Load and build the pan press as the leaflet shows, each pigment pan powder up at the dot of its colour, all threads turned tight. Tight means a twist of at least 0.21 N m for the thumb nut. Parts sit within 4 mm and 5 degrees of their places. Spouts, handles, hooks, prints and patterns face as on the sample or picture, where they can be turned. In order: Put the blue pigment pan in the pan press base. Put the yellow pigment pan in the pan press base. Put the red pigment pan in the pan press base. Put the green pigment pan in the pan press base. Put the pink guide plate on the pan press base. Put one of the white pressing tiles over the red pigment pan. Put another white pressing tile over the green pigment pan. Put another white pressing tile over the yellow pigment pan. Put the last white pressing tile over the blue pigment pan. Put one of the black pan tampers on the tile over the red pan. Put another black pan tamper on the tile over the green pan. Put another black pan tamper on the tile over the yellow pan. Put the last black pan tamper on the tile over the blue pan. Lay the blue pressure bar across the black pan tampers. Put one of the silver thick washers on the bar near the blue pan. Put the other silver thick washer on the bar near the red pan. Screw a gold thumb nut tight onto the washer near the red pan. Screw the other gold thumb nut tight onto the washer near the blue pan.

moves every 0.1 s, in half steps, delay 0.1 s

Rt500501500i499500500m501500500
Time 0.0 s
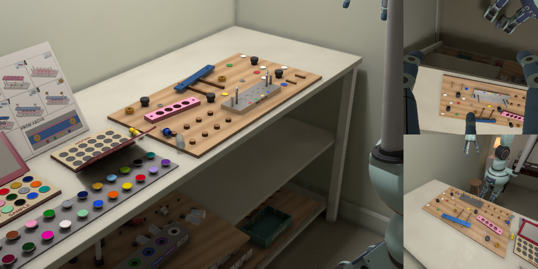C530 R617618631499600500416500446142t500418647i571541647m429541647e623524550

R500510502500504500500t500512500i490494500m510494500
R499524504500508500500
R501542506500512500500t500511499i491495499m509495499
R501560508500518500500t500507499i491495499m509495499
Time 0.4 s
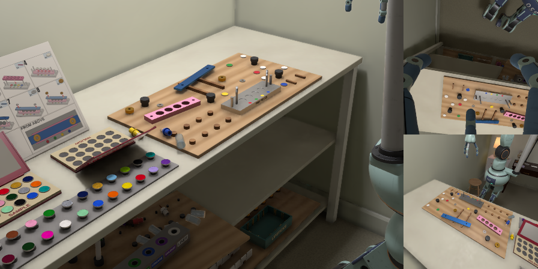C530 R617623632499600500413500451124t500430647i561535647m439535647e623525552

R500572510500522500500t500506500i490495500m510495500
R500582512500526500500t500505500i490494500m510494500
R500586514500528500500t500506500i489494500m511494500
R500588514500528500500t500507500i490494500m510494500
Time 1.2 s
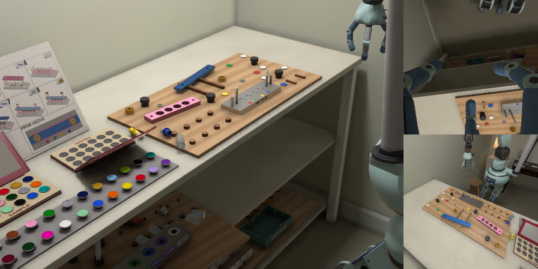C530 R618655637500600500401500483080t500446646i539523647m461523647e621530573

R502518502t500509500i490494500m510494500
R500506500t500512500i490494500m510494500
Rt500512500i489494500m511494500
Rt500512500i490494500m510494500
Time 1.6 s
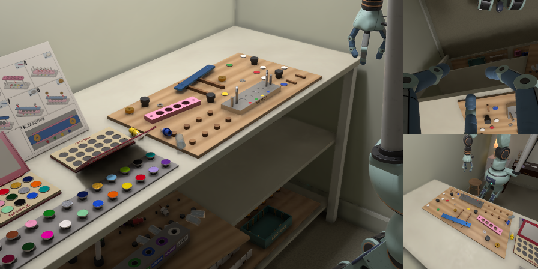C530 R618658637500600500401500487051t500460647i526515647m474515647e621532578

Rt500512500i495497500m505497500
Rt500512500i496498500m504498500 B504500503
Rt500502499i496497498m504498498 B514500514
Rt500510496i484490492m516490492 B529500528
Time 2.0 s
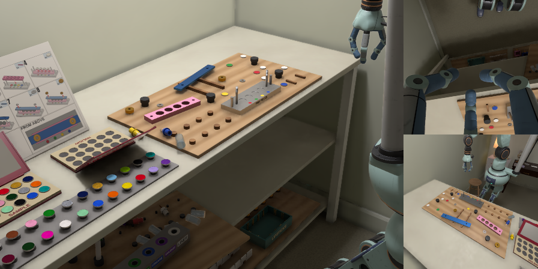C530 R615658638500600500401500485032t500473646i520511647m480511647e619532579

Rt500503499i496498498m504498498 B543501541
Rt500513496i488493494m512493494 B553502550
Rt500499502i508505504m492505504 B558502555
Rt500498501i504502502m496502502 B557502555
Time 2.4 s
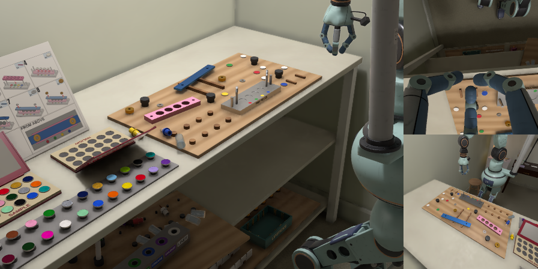C530 R589658654500600500404500471011t500481644i510505642m490506642e602532595

Rt500496503i510506505m490506505 B554502552
B545502544
B532501532
B517500518
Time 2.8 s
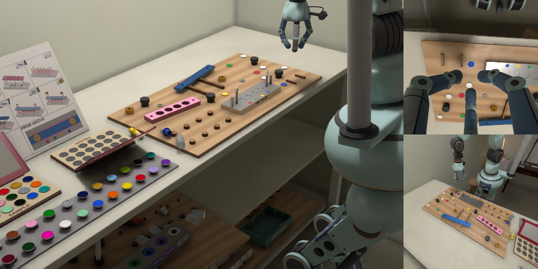C530 R563659664501600500409501459028t500477646i519511647m481511647e583532607

hold
hold
hold
hold
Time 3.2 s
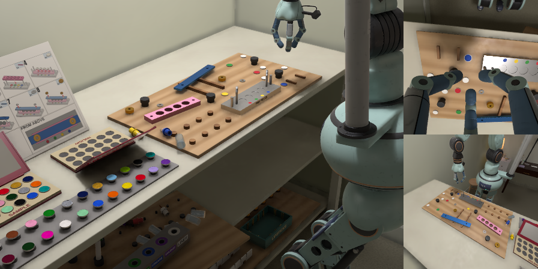C530 R563658664500600500409500458029t500477646i519511647m481511647e583532608

hold
hold
hold
R500516502500508500500
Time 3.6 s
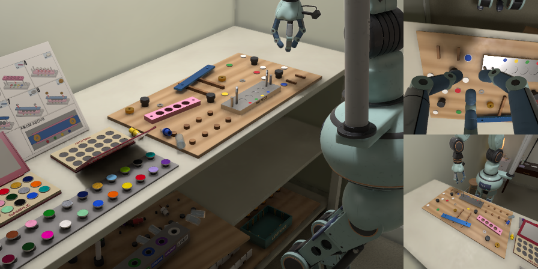C530 R562658664500600500409500458029t500477646i519511647m481511647e583532608

R499536506500518500500
R498556510500526500500
R498568510500532502500
R496572510500536502500
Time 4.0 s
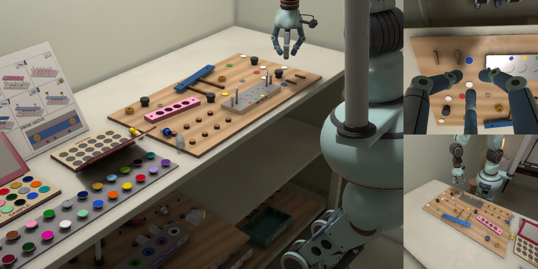C530 R562669666500600500403500475029t500477646i519511647m481511647e579537616

R498570510502534500500
R499554508502526500500
R499534504500516500500
R500516500500508500500
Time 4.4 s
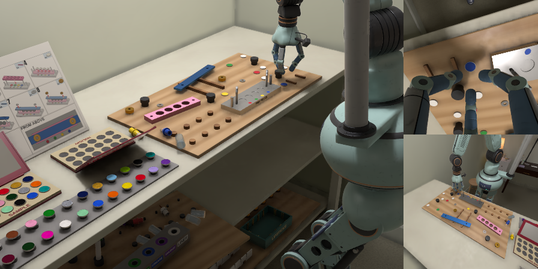C530 R562681667500600500400500495029t500477646i519511647m481511647e575543625

hold
hold
hold
R500518500502510502500
R502534500502518502500
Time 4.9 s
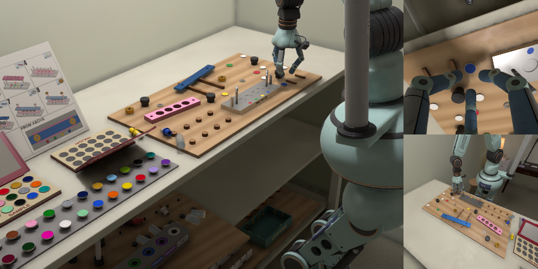C530 R562682667500600500400500496029t500477646i519511647m481511647e575543626

R502542500500514500500
R500536500
R498528500
R500518500
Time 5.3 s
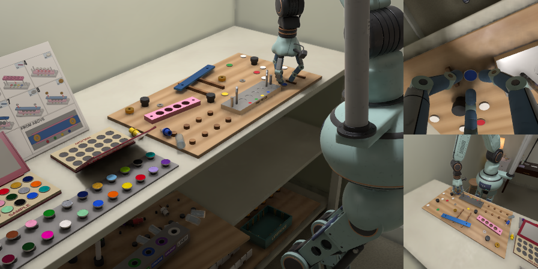C530 R562690667499600500400499505029t500477646i519511647m481511647e573549632

hold
R500502500
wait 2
Rt500511500i490495500m509494500
Rt500505498i493496497m507496497
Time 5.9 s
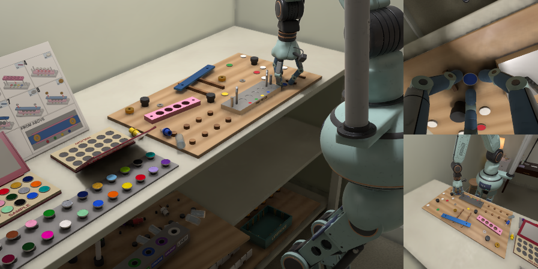C530 R562692667499600501400499505029t500477646i519511647m481511647e573550632

Rt500512495i484491492m516491492
Rt500516492i478487486m521488487
Rt500513495i483490491m517491491
Rt500513494i483490490m517490490
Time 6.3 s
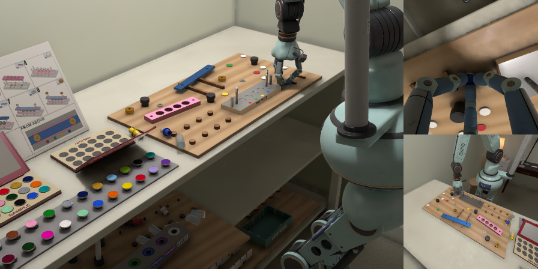C530 R562692667499600501400499505011t500486645i512507644m489506644e573550632

hold
Ri483490489
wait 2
R496484497500498500500
R493464493500494500500
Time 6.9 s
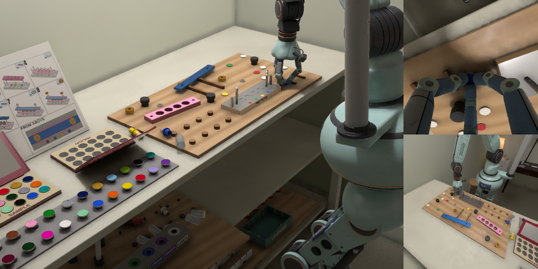C530 R562692667499600501400499505010t500486645i511507645m489506645e573550632

R482442485500492500500
R472430475500490500500
R459422467500488500500
R450418460500488500500
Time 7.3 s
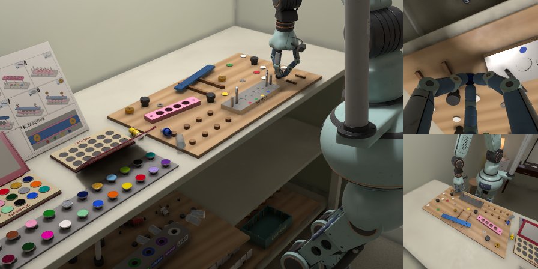C530 R558681664499600501400499499010t500486645i511506645m489506645e574542623

R441430452500488500500
R433450449498488500500
R440502456498486500500
R454554468500488500500
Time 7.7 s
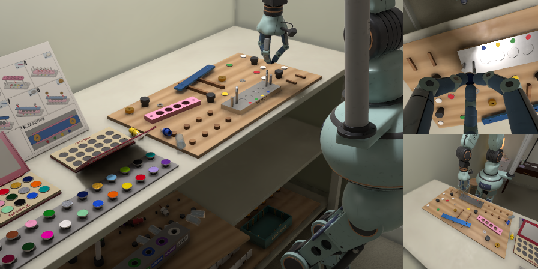C530 R544666653499600501401499489010t500486645i511506645m489506645e574535608

R474580484500492500500
R491578494498496502500
R498558500
R500536502
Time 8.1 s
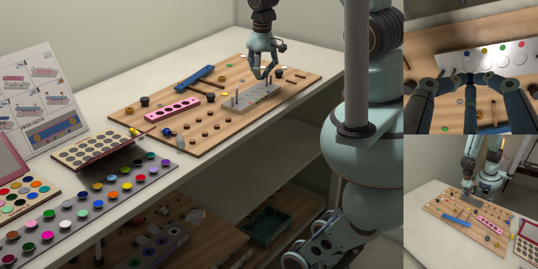C530 R539681649500600500401500483010t500486645i511506645m489506645e565543617

R500516500
hold
hold
hold
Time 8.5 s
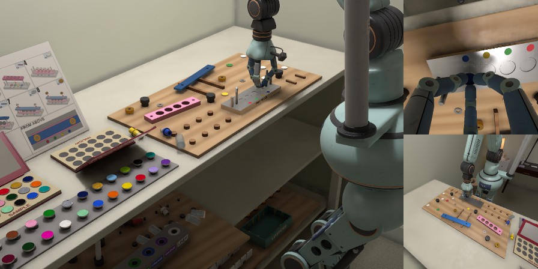C530 R539685649499600500401499483010t500486645i511506645m489506645e564544618

R502506500
R502514500
R502516500
R500512500
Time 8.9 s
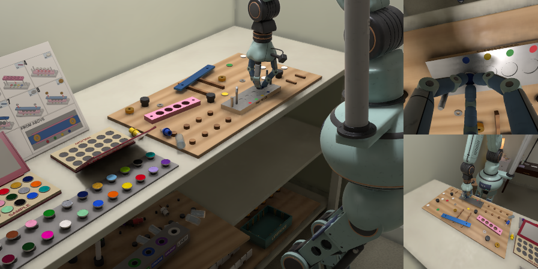C530 R540687649499600500401499483010t500486645i511506645m489506645e563545619

hold
hold
R500500500
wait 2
Rt500508496i489493493m511494493
R500498500t500499500i500500499m500500499
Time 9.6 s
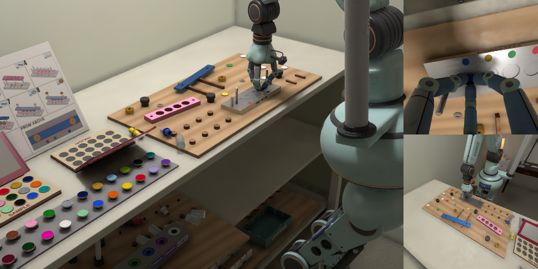C530 R540688649499600500401499483010t500486645i511506645m489506645e562546620

Rt500492501i507504501m492505501
R500498500t500491502i509505502m491505502
R500498500i509505502m491505502
R500498500t500497501i504503501m496502501
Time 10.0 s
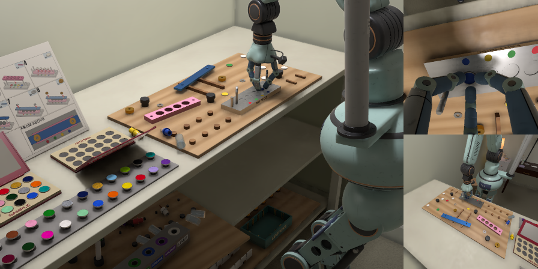C530 R540687649499600500401499483024t500479646i517510646m483510646e563545620

R500498500
hold
hold
hold
R500482500
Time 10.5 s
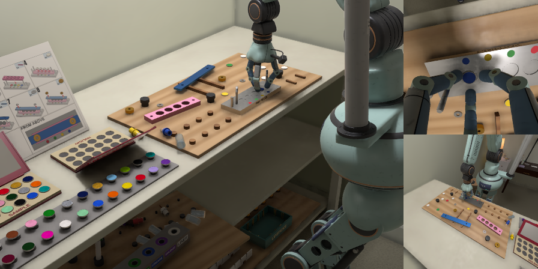C530 R539687649499600500401499483029t500477647i520512647m480511646e563545619

R500462500
R500438498
R492426499500498500500
R459434502
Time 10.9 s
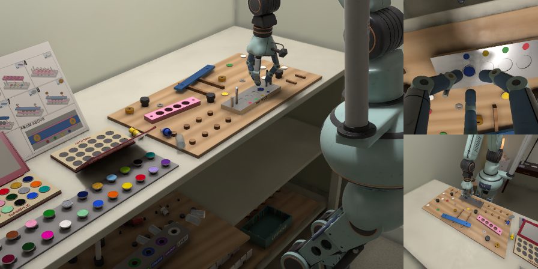C530 R539679649499600500401499483029t500477647i520512647m480511646e567541615

R427460503500496498500
R408496504
R404528503500496500500
R418544503
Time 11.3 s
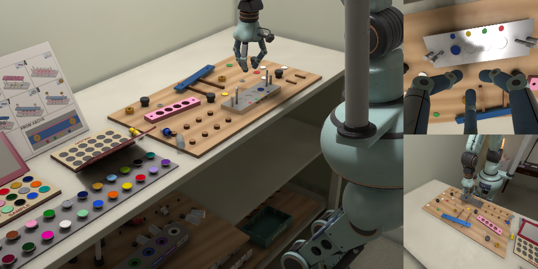C530 R526670649500600501402500481029t500477647i520512647m480511646e565539610

R435546504500496502500
R459540502
R478530501
R492514501
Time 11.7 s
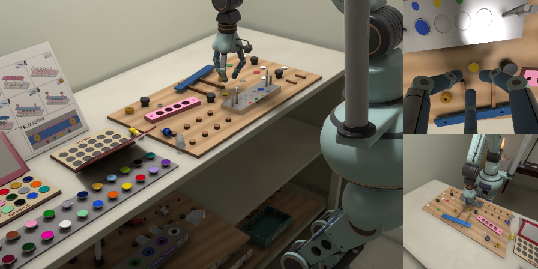C530 R511680650500600500402500479029t500477647i520512647m480511646e553549616

hold
R502500500
hold
hold
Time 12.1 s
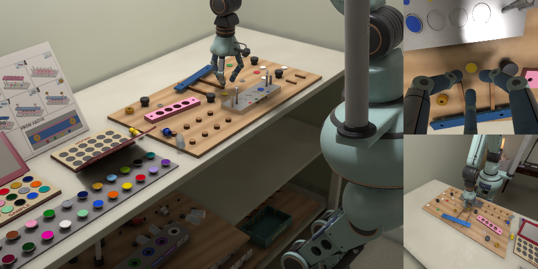C530 R511681650499600501402499479029t500477647i520512647m480511646e553549616

hold
R498518500500490500500
R498538498500482500500
R498544498500486500500
